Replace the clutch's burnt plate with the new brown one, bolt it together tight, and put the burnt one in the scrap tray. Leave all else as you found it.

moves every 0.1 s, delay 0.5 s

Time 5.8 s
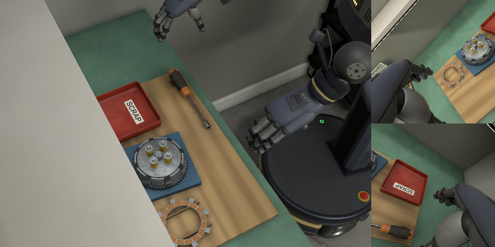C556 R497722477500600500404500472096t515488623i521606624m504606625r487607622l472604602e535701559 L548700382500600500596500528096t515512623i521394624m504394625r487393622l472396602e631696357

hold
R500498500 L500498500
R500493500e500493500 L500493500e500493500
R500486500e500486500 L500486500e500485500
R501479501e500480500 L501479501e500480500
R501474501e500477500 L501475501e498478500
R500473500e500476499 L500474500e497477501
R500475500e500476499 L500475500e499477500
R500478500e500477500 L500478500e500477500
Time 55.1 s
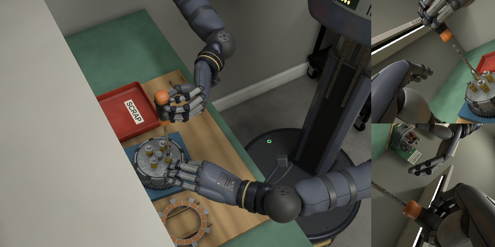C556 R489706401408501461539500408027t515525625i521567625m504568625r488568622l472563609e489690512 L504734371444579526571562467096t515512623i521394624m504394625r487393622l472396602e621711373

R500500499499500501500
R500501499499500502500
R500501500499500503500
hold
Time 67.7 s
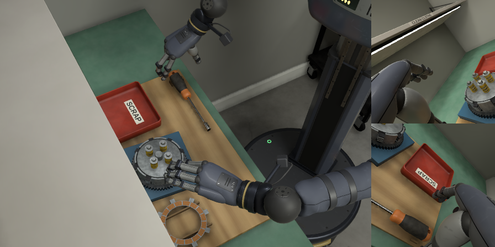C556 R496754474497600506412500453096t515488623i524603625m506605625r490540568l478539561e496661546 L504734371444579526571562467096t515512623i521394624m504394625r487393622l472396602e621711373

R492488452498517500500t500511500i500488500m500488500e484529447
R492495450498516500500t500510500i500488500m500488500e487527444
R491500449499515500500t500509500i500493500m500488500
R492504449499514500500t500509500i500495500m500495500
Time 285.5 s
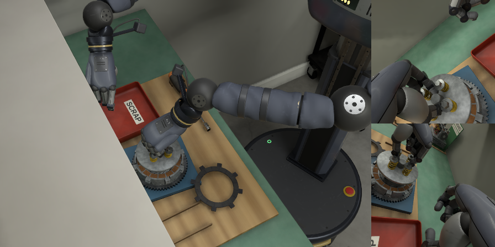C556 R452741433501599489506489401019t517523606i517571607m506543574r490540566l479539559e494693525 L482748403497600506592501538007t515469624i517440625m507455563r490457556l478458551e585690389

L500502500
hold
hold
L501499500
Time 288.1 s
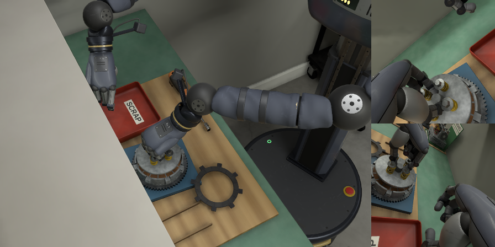C556 R452741433501599489506489401019t517523606i517571607m506543574r490540566l479539559e494693525 L482753403497600506593501538007t516469624i517440625m507455563r490457556l478458551e585692391

L500501500
L501502500
L501502500
L501502500
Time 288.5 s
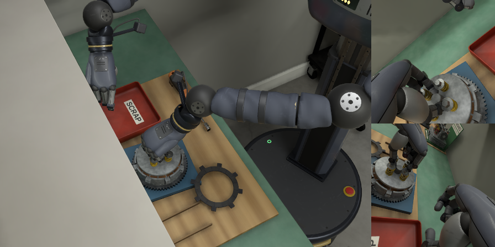C556 R452741433501599489506489401019t517523606i517571607m506543574r490540566l479539559e494693525 L482754403497600506593501538007t516469624i517440625m507455563r490457556l478458551e584691392

L500502500
L501502501
L501501501
L501501500
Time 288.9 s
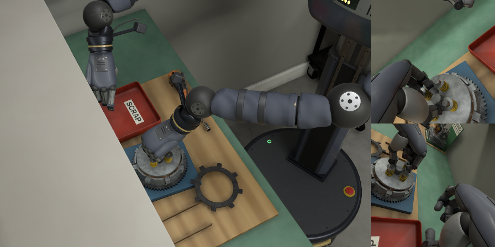C556 R452741433501599489506489401019t517523606i517571607m506543574r490540566l479539559e494693525 L482755403497600506593501537007t516469624i517440625m507455563r490457556l478458551e584692392

L501502500
hold
hold
hold
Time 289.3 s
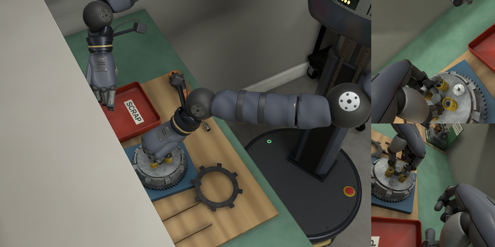C556 R452741433501599489506489401019t517523606i517571607m506543574r490540566l479539559e494693525 L482757403497600506593501538007t516469624i517440625m507455563r490457556l478458551e584692393

Lt502490497i500510496
Lt501497499i500503499
Lt500501500i500499500
Lt500502500i501498500
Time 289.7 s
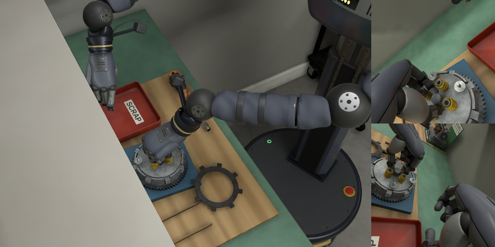C556 R452741433501599489506489401019t517523606i517571607m506543574r490540566l479539559e494693525 L482757403497600506593501538007t516469624i517440625m507455563r490457556l478458551e584693393

Lt500503500i500497500
Li500498500
Lt500501500
Li499498500m500501505r500501502l501502502
Lm500502507r500502506l500501503
Lm500502508r500502506l500502506
Lm500500505r500501503
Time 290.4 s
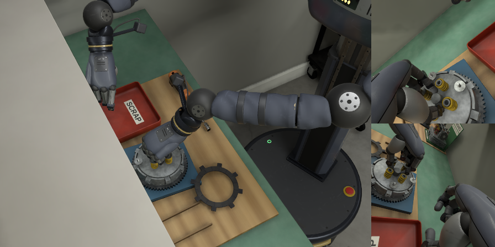C556 R452741433501599489506489401019t517523606i517571607m506543574r490540566l479539559e494693525 L482757403497600506593501538011t516472624i517437625m507455563r490457556l478458551e584693393

Lt499500500i499500500m499499504r500500502l500500503
Lm500500502r500500502l500500502
Ri500500501 Lm500500502
Rt501499504i500503506m500500504 Lr500500502
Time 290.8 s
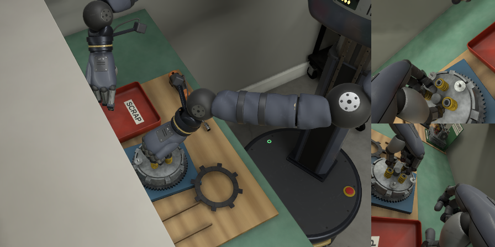C556 R452741433501599489506489401019t517523606i517571607m506543574r490540566l479539559e494693525 L482757403497600506593501538012t516473624i516434625m507457568r490459560l478460554e584693393

Rt501490513i500514515m499505523 Lr500500502l501500501
Rt502477517i501527516m498529544 Lr500500502
Rt498469511i506528509m499552543
Rt498476504i506519501m500555526
Rt498488500i505507499m502534506
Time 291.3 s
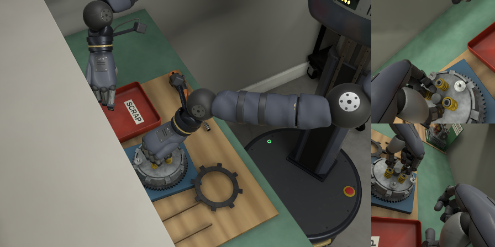C556 R452741433501599489506489401019t517523606i517571608m506543574r490540566l479539559e494693525 L482757403497600506593501538013t515473624i515433625m507457573r490460564l478461558e584693393

Rt499495499m502516500
Ri501500500
Rt499504501i501493501m501495500
Rt499513501i500485501m500488500 L500494500
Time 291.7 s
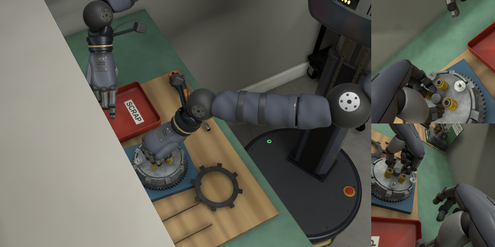C556 R452741433501599489506489401068t518501624i518598625m504569618r490540566l479539559e494693525 L483757403497600506593501538013t515473624i515433625m507457574r490460566l479461559e584693393

Rt500516501i500486500m500488500 L500488500
Rt500513500i500489500m500488500 L500483500
Rt500511500i500488500m500488500 L501482499t500504500i500496500
Rt500513500i500487500m500488500 L501480499
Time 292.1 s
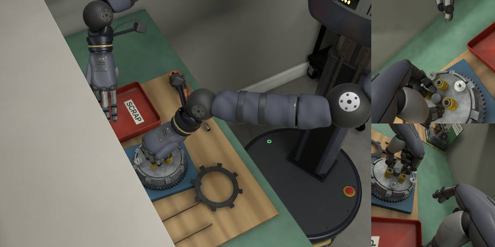C556 R452741433501599489506489401096t516488623i523605624m506605625r490540566l479539559e494693525 L482757403497600506593501538013t515473624i515433625m507457574r490460566l479461559e584693393

Rt500513500i500488500m500488500 L501479500
Rt500511500i500489500m500488500 L503476500501500500500
Rt500509500i500495500m500490500 L507475499504500502500e507487479
Rt500502500i500495500m500495500 L516484497514500506500e521494465
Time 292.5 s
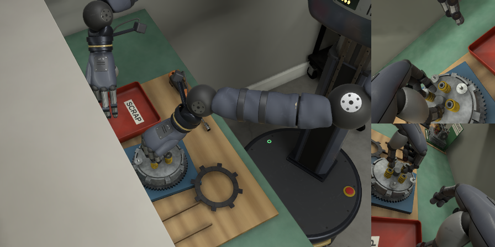C556 R452741433501599489506489401072t515504624i523589625m507592625r490540566l479539559e494693525 L482753403497600506593501538013t515473624i515433625m507457574r490460566l479461559e585691391

Rt500503500i500498500m500497500 L525496496523499510500e537509459
Rt500501500 L531505495528499512500e548524463
R502499499501501501500t500506499i500497499m500497499r500500499l500501499 L533507496529499512500
R504501498501507500500t500502500i500499500m500499500r500500501l500501500 L532508497529499512500
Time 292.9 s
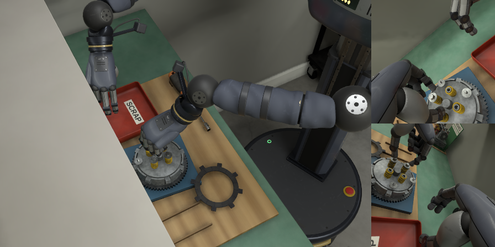C556 R452741433501599489506489401042t515518624i524574625m506576625r490540566l479539559e494693525 L483744403497600506593501538019t515477624i515430625m507457574r490460566l479461559e585688387

R507502497501513499500r500500501 L531509498529499512500
R510503494501518499500i500501500l500500501 L532509499529499512500
R513502492502522499500i500501500m500501500 L532509499529499512500e546532503
R515502491502523499500 L531510498528498512500e544543521
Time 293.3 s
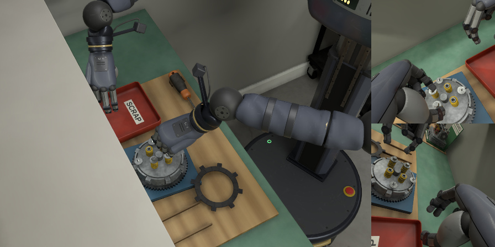C556 R452741433501599489506489401032t515522625i523570625m506570625r490540566l479539559e494693525 L491740403484593533592502539019t515477624i515430625m507457574r490460566l479461559e599691372

R515502490501523499500 L530510498528498512500
R514503490501524499500 L526509499524499511500
R513504492501524499500 L520507500519499509500
R513503492501524499500 L511503501511500505500
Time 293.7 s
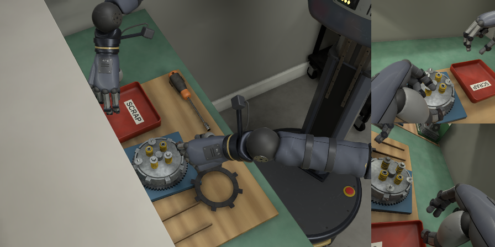C556 R455742432500600491489491401029t515524624i524569625m506569625r490540566l478540559e495692528 L504743403469567567591501541019t515477624i515430625m507457574r490460566l479461559e620704366

R513502491501524499500
R513502490502524499500
R513502490502524499500
R513503490502524499500
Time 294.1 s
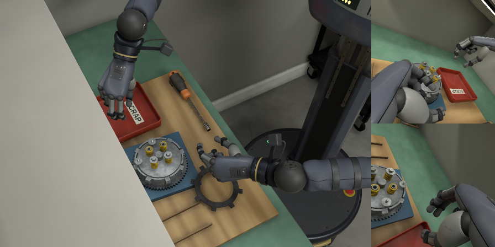C556 R461743428499600494456494410030t515524624i524569625m506570625r490540566l478539560e496694529 L516746403458532585590500544019t515477624i515430625m507457574r490460566l479461559e637721378

R513503491502523499500
R513503491502523499500
R513503490501522499500
R513506489501517499500
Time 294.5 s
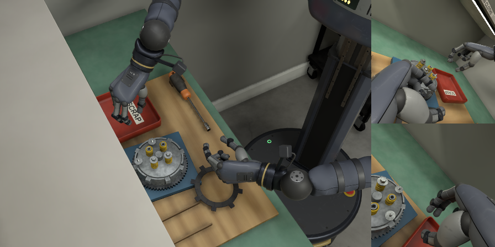C556 R467744424498600496428496431030t515524624i524569625m506570625r490540566l478539560e500704523 L519746403457521588590500544019t515477624i515430625m507457574r490460566l479461559e639725384

R511507488501511499500
R509508488501506500500
R507507490
R504504494
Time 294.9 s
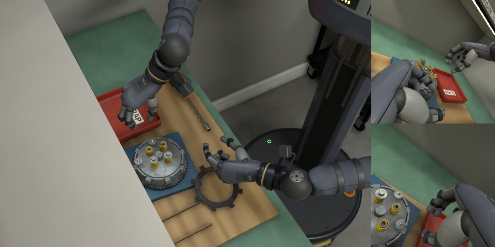C556 R472745420499600498409499459030t515524624i524569625m506570625r490540566l478539560e504713510 L519746403457521588590500544019t515477624i515430625m507457574r490460566l479461559e639725384

R501502498
hold
hold
R500505500
